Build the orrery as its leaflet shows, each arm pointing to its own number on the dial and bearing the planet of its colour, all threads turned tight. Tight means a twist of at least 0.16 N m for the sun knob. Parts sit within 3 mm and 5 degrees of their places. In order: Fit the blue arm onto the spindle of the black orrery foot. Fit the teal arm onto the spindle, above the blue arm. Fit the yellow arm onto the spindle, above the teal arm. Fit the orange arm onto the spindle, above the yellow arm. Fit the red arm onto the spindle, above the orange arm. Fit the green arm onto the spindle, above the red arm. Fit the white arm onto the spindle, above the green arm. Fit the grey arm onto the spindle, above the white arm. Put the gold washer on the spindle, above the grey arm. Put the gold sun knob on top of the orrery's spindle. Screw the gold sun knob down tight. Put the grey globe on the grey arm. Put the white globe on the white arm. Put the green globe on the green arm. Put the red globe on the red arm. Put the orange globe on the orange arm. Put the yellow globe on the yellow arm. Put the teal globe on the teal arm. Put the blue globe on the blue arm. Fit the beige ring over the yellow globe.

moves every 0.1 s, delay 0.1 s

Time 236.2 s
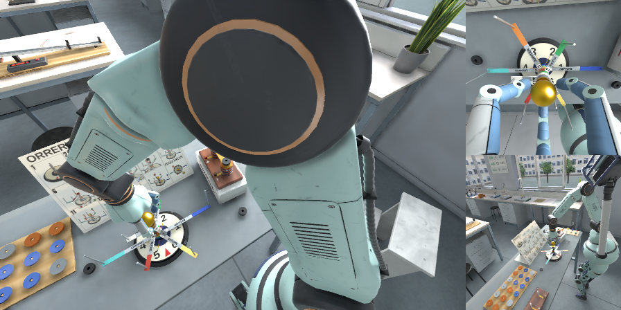C551 R439630297500600500599500510049t500468646i528516647m471516647e505512278

R500500500500445499500t500499500
R499500500499445500500
R500500501499444500500
R500500501500445500500
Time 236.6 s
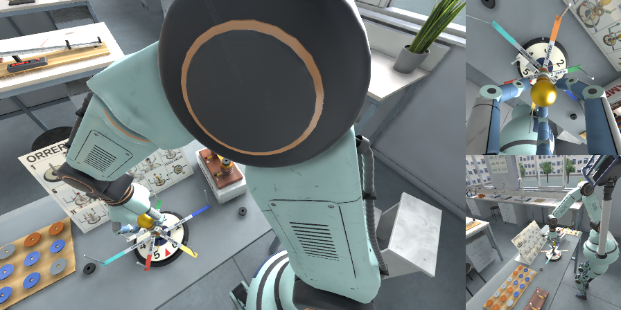C551 R439629297500600500551500586049t500467646i528516647m471516647e505512279

R500500500500446500500
R500500500500445499500
R500500500500445499500
R500500500500446500500
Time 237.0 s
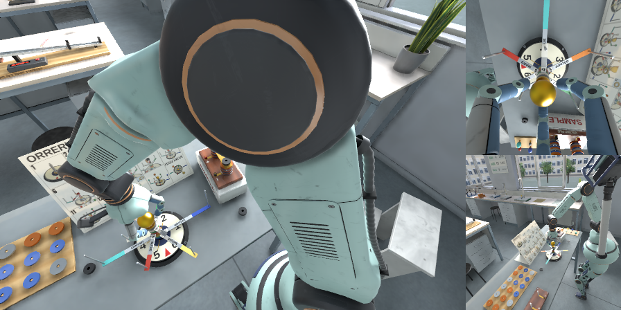C551 R439630297500600500481500598050t500467646i528516647m471516647e505512279

R500500500499445500500
R500500500500444499500
R500500500500445499500
R500500500500446499500
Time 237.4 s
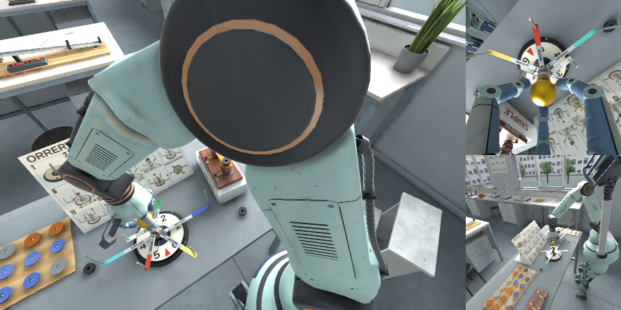C551 R439630297500600500409500542050t500467646i528516647m471516647e505512279

R500500500500445500500
R500500500499445500500
R500500500500449499500t500504500i496497500m505497500
R500500500500468499500
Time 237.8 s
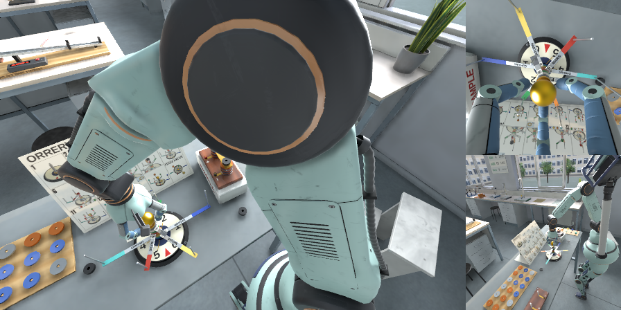C551 R439629297500600500408500462049t500467646i528516647m471516647e505512279

R500500500500490500500t500504500m505497500
R500500500t500504500i496498500m505497500
Rt500504500i499500500m502499500
Rt500501500i498499499m503499499
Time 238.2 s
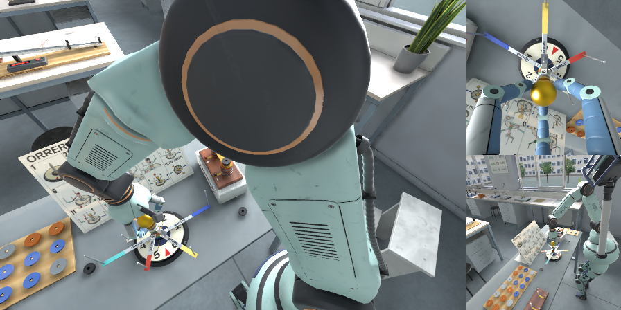C551 R439629297500600500416500445040t500472647i525514647m476514647e505512279

Rt500504499i494496498m507496497
Rt500507497i488493495m512493494
R500500500500504500500t500509496i486492494m514492493
R500500500500523500500m513493494
R500499500500544500500t500509497
R500499500500553500500i487494495
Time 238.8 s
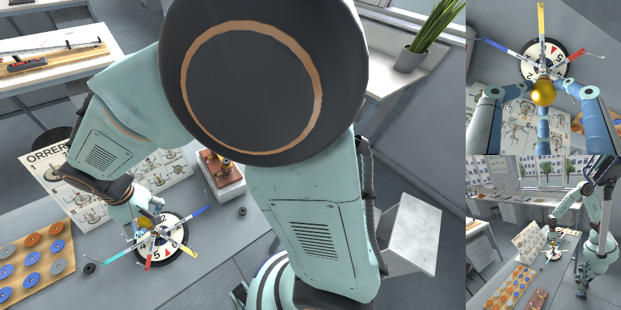C551 R439630297500600500409500458038t500473646i524513646m478513646e505512279

R500499500500555501500m512492495
R500499499501555501500
R500499499501555500500
R500499499500555500500
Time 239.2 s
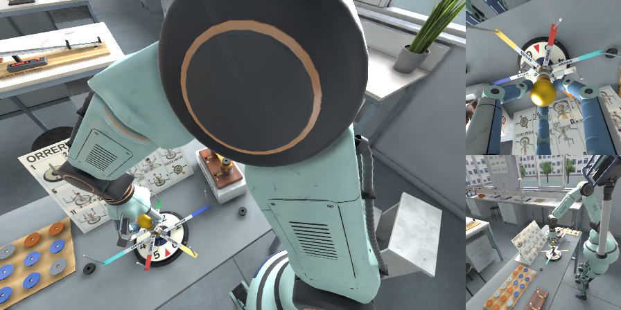C551 R439630297500600500407500538038t500472646i524512646m478513646e505512278

R500499500500555501500
R499499500501555501500
R499499499501555501500i486496495m511491495
R499499500500555501500
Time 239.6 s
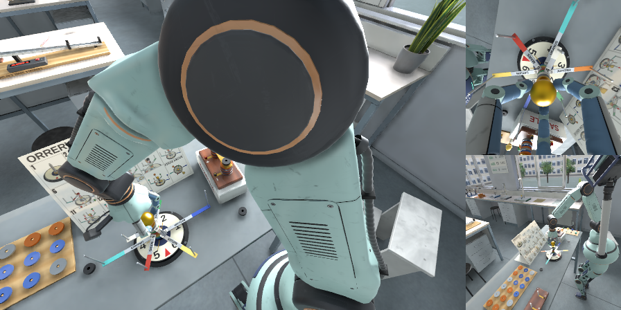C551 R439630297501600500465500594038t500472646i525512646m478514646e504512279

R500499500500556500500i486500496m509487495
R500499500500555500500i485501496m509485495
R500500500500555501500
R500500499501556501500i487500496m507482494
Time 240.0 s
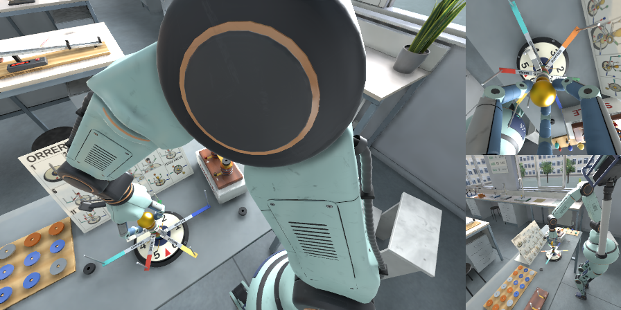C551 R439630297501600500546500589038t500472646i523511646m480518647e504512279

R500500499501556500500
R500499499500555500500
R499499499500552501500
R499499500500533500500
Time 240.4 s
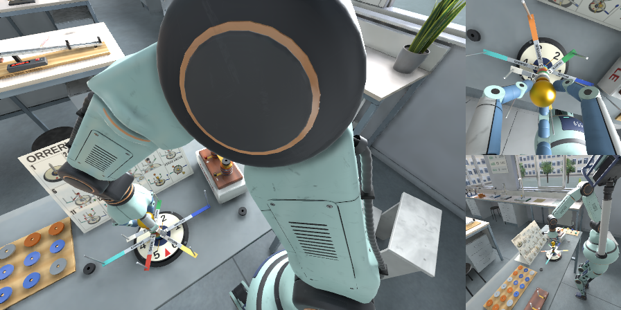C551 R439630297500600500597500526038t500473646i523513646m477513647e504512279

R500499500500512500500
hold
hold
hold
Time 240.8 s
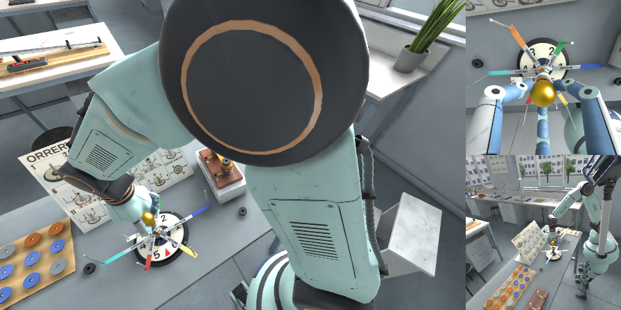C551 R439630297500600500600500498038t500473646i523513646m476512647e505512279

Ri486498495m512489494
R499499500
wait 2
Rt500504499i493499498m506494498
Rt500499500i499500500m500499500
Rt500498500i502501500m498501500
Rt500496500i503502500m496502500
Rt500493500i506504499m493504499
hold
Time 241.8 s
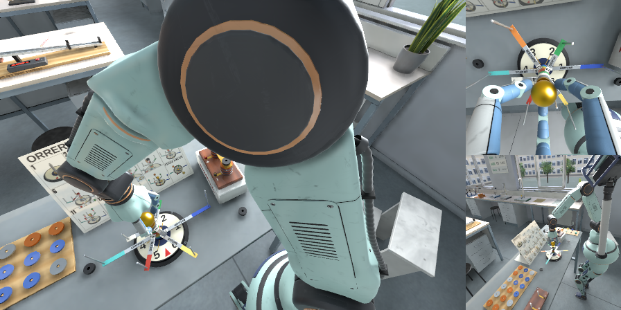C551 R439629297500600500600500497047t500469646i527515647m472515647e505512279

Ri504502500m497502499
hold
R500494500
R500483500
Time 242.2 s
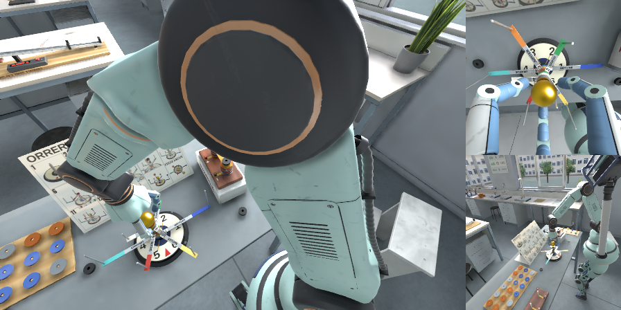C551 R439629297500600500600500497054t500465646i531517646m469517646e505512279

R504474501t500511500i490495500m510495500
R510469504500498500500
R522473511500494500500t500511500i490494500m510495500
R537484519500490499500t500502499i496498499m503498499
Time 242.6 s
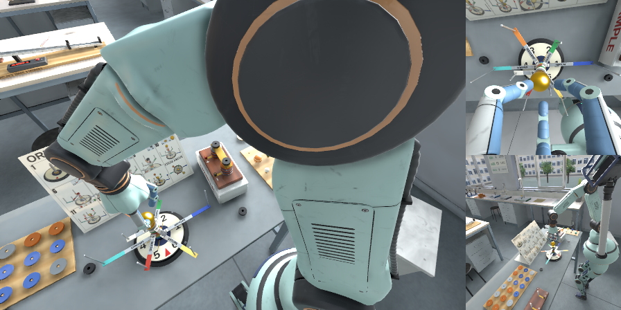C551 R444617300500600500600500501034t500475646i522513647m478513646e515508276

R547496524500488499500t500506498i492496497m507496497
R551504525500488499500t500501500i498499500m501499500
R553509526500489499500t500504499i495497498m505497499
R552513526500490499500t500506498i493495497m508496497
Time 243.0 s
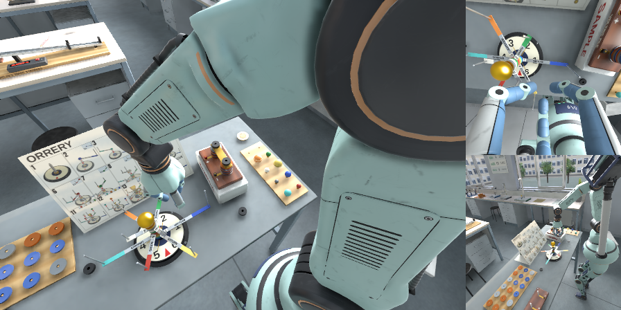C551 R462617309500600499599500517026t500479646i518510645m481511645e525505274

R552515526500490499500t500500501i500500501m500500501
R551517526501491499500t500502500i497498500m502499500
R552519526501493499500t500496502i506503503m495503503
R552520525500494499500
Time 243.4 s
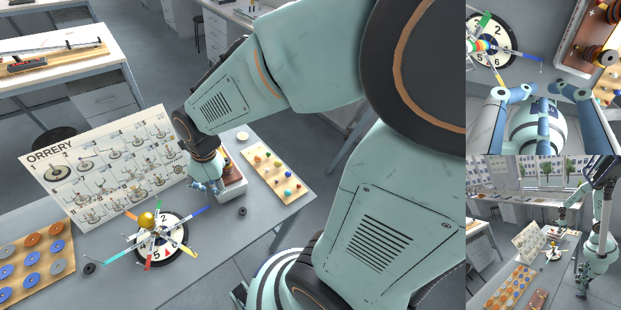C551 R485623320499600499595501530019t500481645i514508645m484509645e531504273

R550520525500494499500
R550521526501494499500
R549522525501495499500
R549523525501495499500i500501500
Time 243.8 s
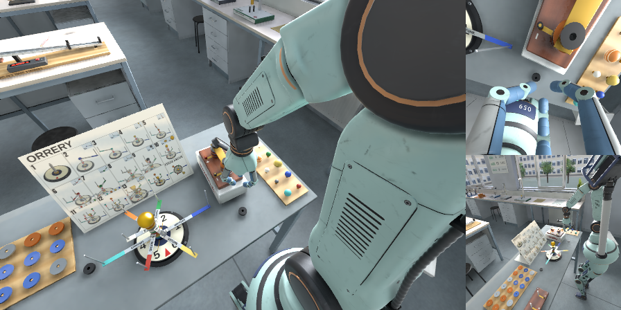C551 R507632331499600499592501539027t500479646i519510647m481511647e531505277

R549525525501494498500
R549526524500494499500
R547526523500494499500
R543526522501494499500
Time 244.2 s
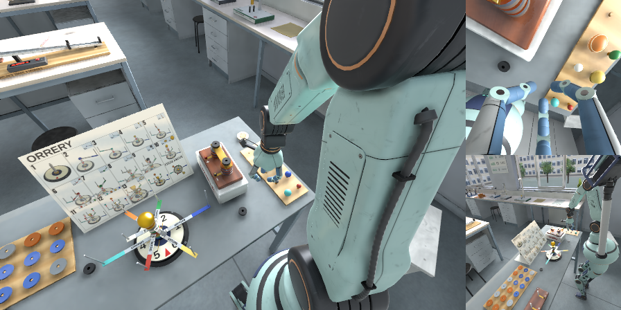C551 R531644343499600499588501547027t500478646i519511647m481511647e533510294

R534524518501495499500
R523520512501496499500
R512513506
hold
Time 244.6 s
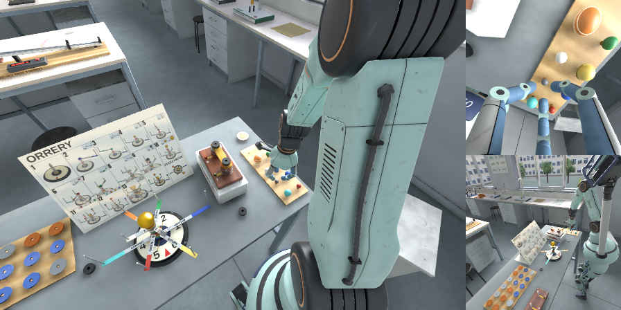C551 R542652348499600499585501552027t500478646i519511647m481511647e537514304

R501501501
hold
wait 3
R500501500
hold
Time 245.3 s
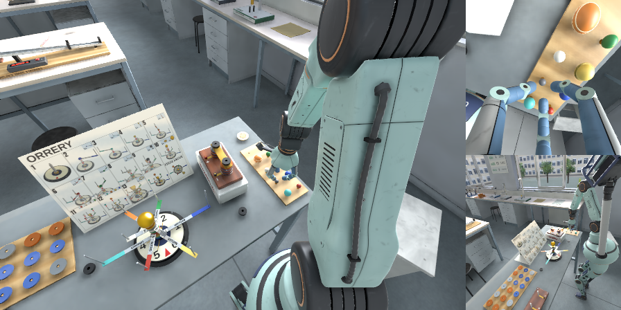C551 R542653349500600500585500552027t500478646i519511647m481511647e537515305

hold
hold
R499511499
R499522499
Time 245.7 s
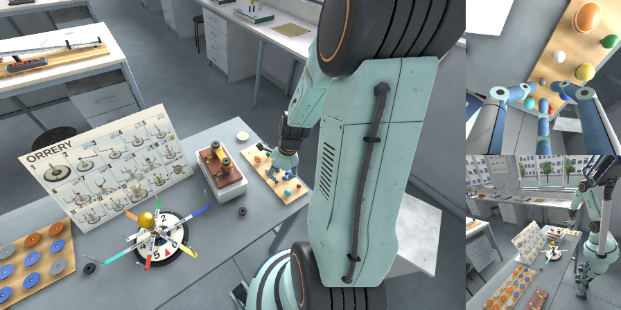C551 R542655349500600500585500552027t500478646i519511647m481511647e537516307

R500523499
R500517499
R500509499
hold
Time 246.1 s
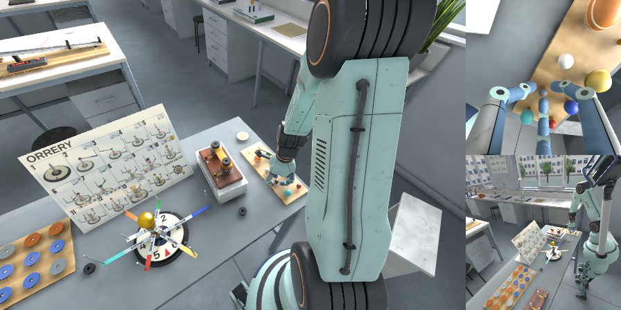C551 R542663348500600500585500552027t500478646i519511647m481511647e537520313

R500500500
Rt500505500i496497500m504497500
hold
Rt500505500i496497500m505497500
Rt500505500i495497500m505498500
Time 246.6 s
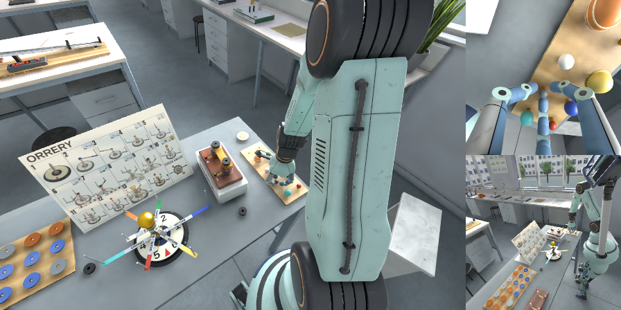C551 R542663348500600500585500552021t500482646i517509647m483509647e537520314

Rt500505500i495498500m505498500
Rt500505500i495497500m505497500
Rt500501500i498499499m502499499
Rt500503498i495497497m505497497
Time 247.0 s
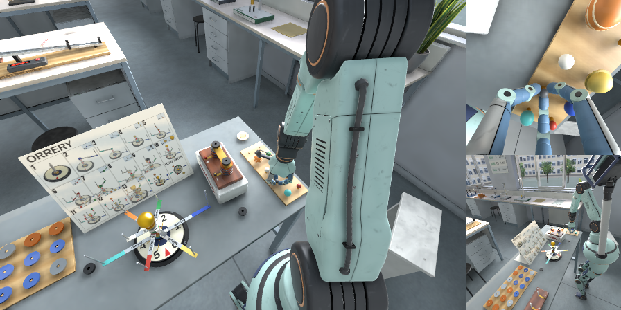C551 R542663348500600500585500552012t500487647i513507648m488507648e537520314

hold
hold
hold
R500496500i496498498
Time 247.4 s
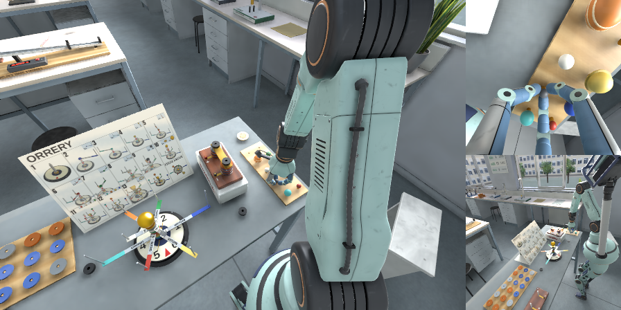C551 R542663348500600500585500552011t500487646i512507647m488507647e537520314

R500491500
R500485500
R500481500
R500482500
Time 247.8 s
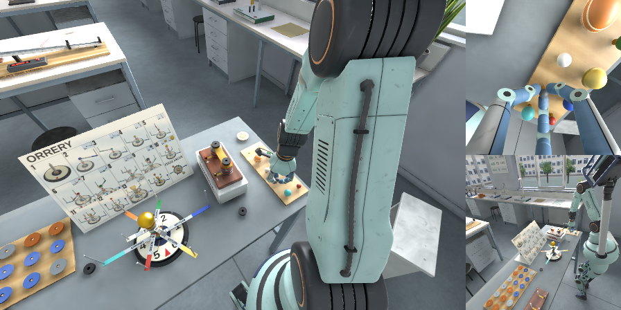C551 R542659348500600500585500552011t500487646i512507647m488507647e537518310

R500486500
R500492500
hold
hold
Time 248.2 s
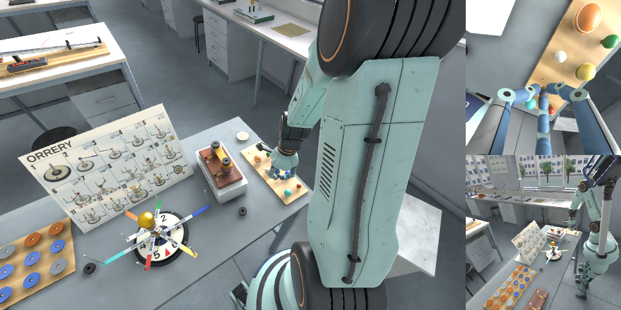C551 R542653348500600500585500552011t500487646i512507647m488507647e537514305

hold
R495491497
R488481492
R475476483500501500500
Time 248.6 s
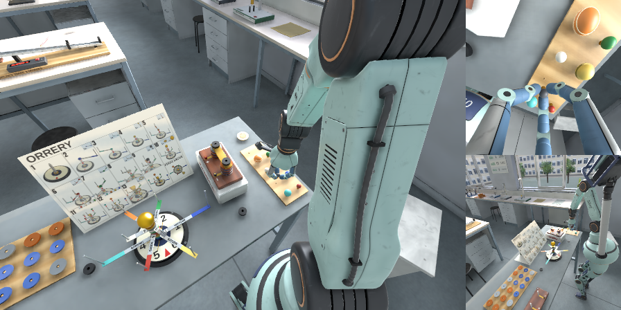C551 R540650347500600500585500552011t500487646i512507647m488507647e536514303

R463475477
R456476472
R452479470500500500500
R450481469501499500500
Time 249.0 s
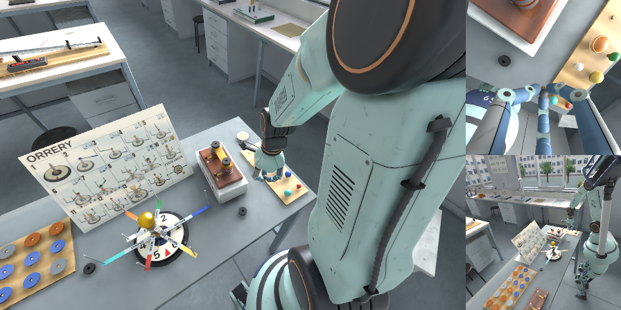C551 R524639337501600501586499552011t500487646i512507647m488507647e533507287

R450482468500498501500
R450484469500498501500
R450486469500497501500
R449487468499497501500
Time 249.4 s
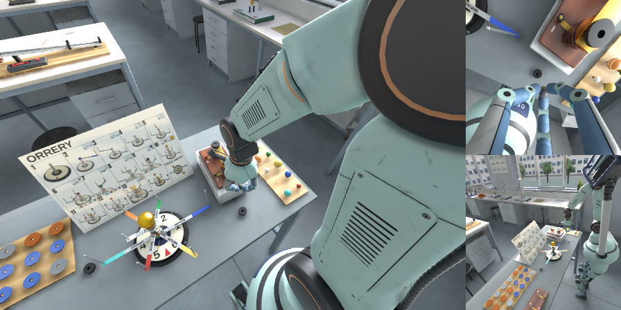C551 R502632323501600502584497554011t500487646i512507647m488507647e533504274

R448487468499497501500
R448488468500498501500
R449489468
R448491468
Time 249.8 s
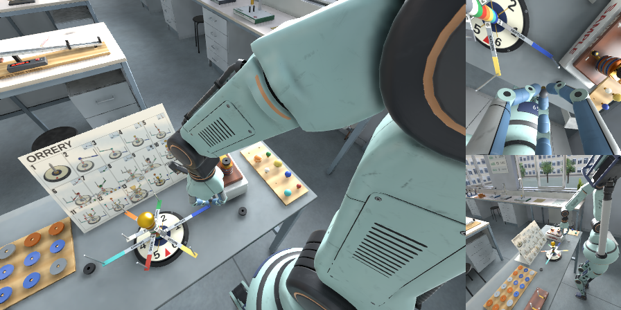C551 R477626308502600503582497557011t500487646i512507647m488507647e531504271

R447492468499501501500
R450495469500502501500
R454497471500503502500
R466502478499503502500
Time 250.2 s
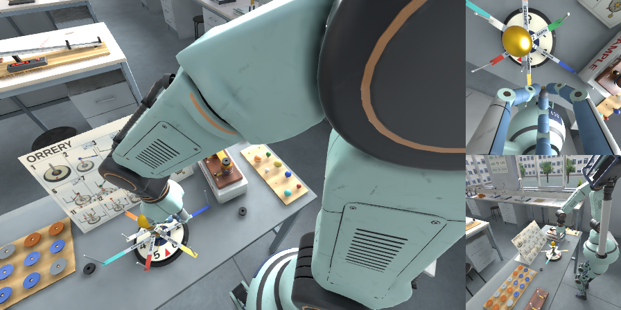C551 R458623296502600504583496555011t500487646i512507647m488507647e524505273

R478505486499502501500
R489504494
R496502498
hold
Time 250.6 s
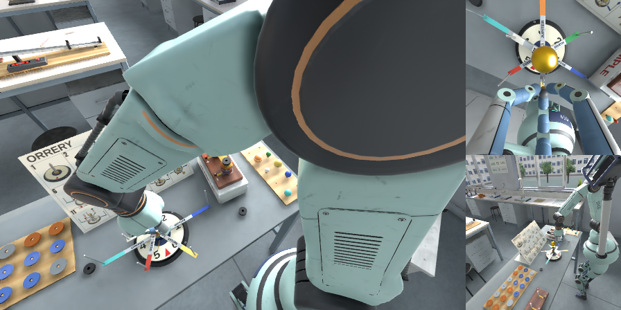C551 R450624290501600503585497553011t500487646i512507647m488507647e516507274

R500500500
hold
R500503501
R500507502
R500507501
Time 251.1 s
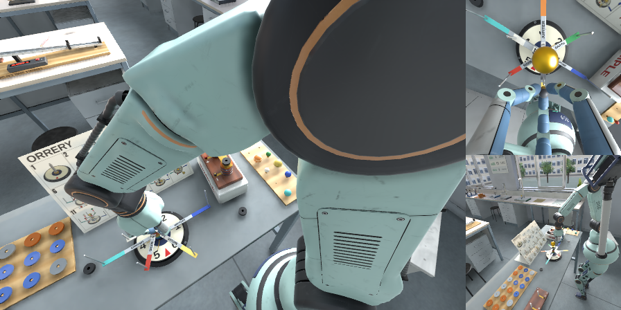C551 R450625291501600503585498553011t500487646i512507647m488507647e516507274

R500506500
R500505500
R500504500
R500502500
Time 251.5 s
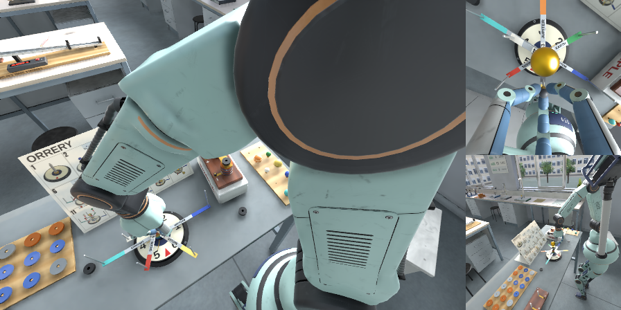C551 R450628291501600503585498553011t500487646i512507647m488507647e514508274

R500501500i497497498
hold
hold
R500502500
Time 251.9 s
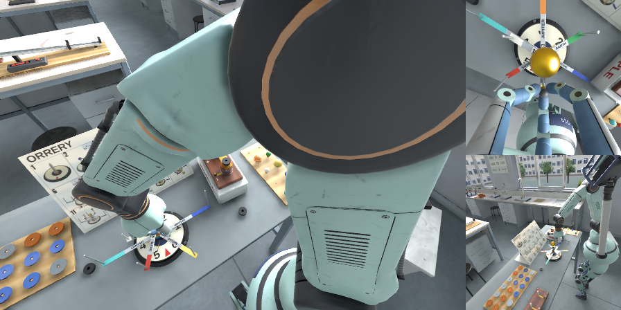C551 R450628291501600503585498553011t500487646i513506647m488507647e514508274

R500503500500500501500t500502499i497498499m503498499
Rt500501500i499499500m501499500
Rt500499500i501501500m499501500
Rt500497500i503502500m497502500
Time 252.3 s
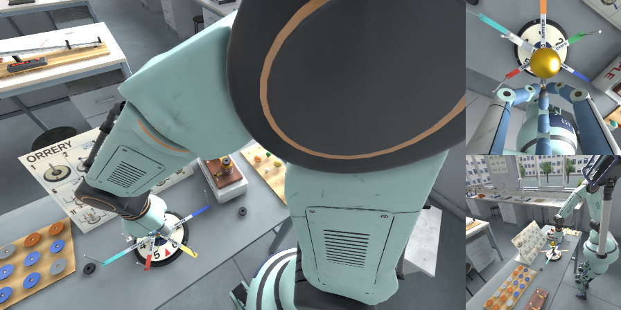C551 R450629291500600503585498553012t500486646i513506647m488507647e514508275

Rt500495500i504503500m496503500
Rt500493500i505503500m494503500
Rt500495500
Rm497501500
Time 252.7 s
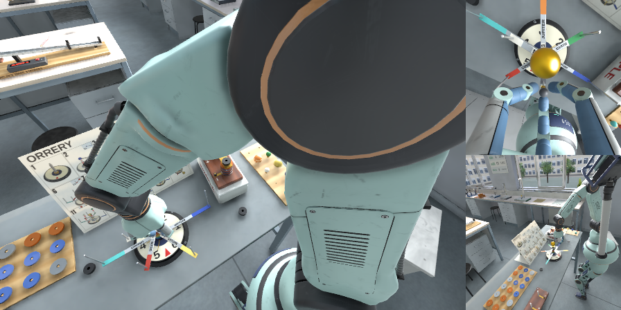C551 R450629291500600503585498553021t500481647i517509647m484510647e514508275

R500498500t500496500i503503500m496502500
R501489500
R503478503i502502500
R514472511
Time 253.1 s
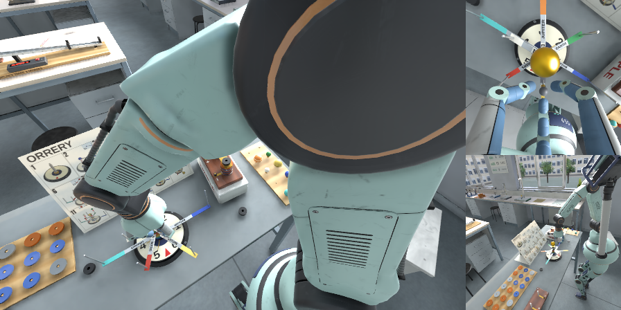C551 R450627291500600503585498553030t500476647i520512647m480512647e515508274

R526472521
R536481531
R543491537499501499500
R547498539499502499500
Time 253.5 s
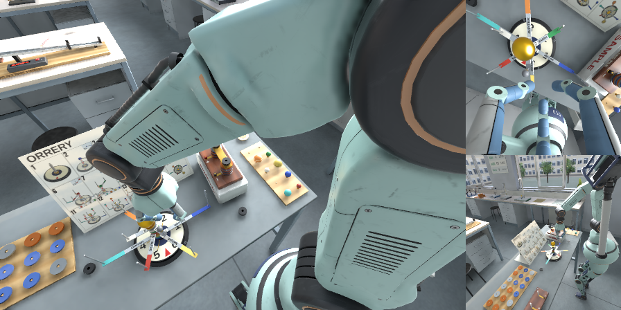C551 R460616300499600503585499553033t500475647i521512647m479512647e528504272

R548503540500503499500
R548507540500504499500
R546511539500504499500
R547514540500504499500
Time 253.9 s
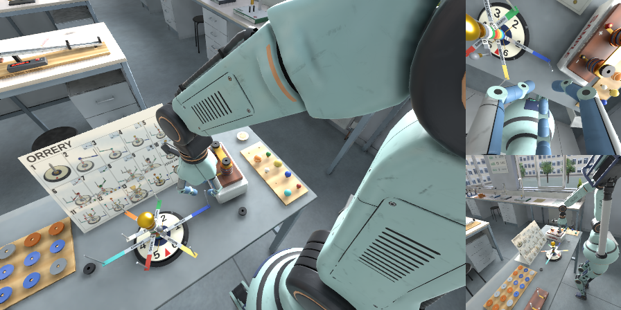C551 R481617317499600501587501549033t500475647i521512647m479512647e535503269

R546515539500504498500
R546517539501503498500
R545519538501503499500
R545522538
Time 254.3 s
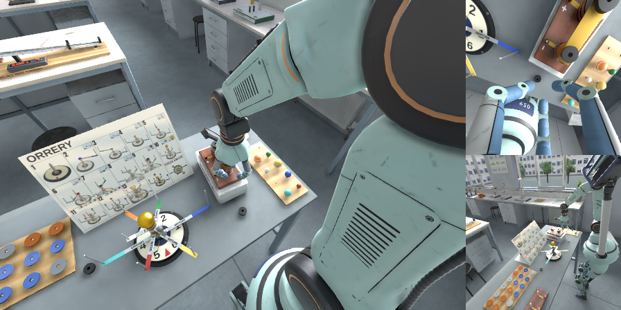C551 R501623334499600500590501545033t500475647i521512647m479512647e532504274

R544525538500501499500
R543528537
R541532536
R535535530
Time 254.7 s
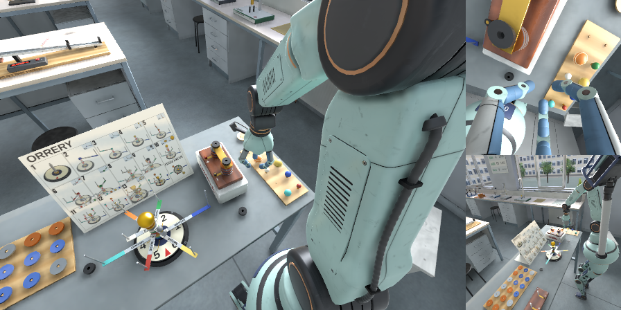C551 R522635352499600499591501542033t500475647i521512647m479512647e532510295

R530538525500499499500
R519533516
R509526508501499499500
R503514503
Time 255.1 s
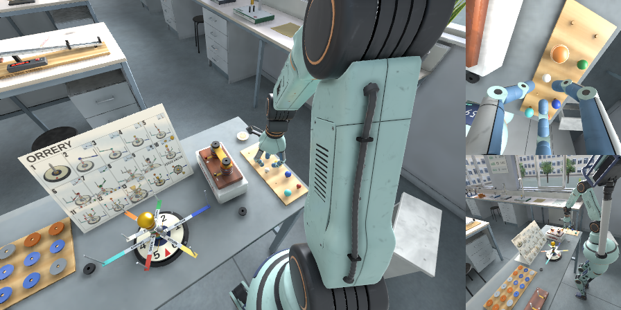C551 R533650361499600499590501543033t500475647i521512647m479512647e534518309

hold
R500501500
hold
hold
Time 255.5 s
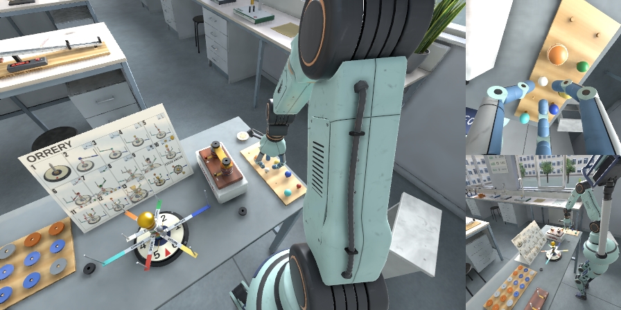C551 R534652361500600500590500544033t500475647i521512647m479512647e534518311

hold
R499507500
R499514500
R500518500
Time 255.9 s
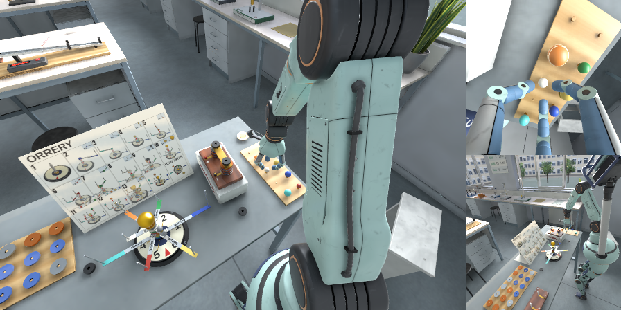C551 R534655361500600500590500544033t500475647i521512647m479512647e533520313

R500518500
R500515499
R500510500
R500505500
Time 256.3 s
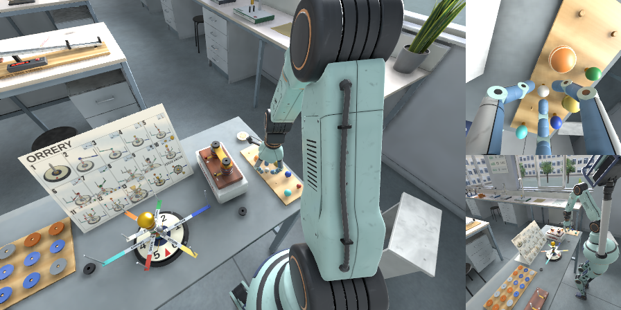C551 R534661361500600500590500544033t500475647i521512647m479512647e533523317

hold
R500500500
Rt500505500i495497500m505497500
hold
Rt500505500i495497500m505497500
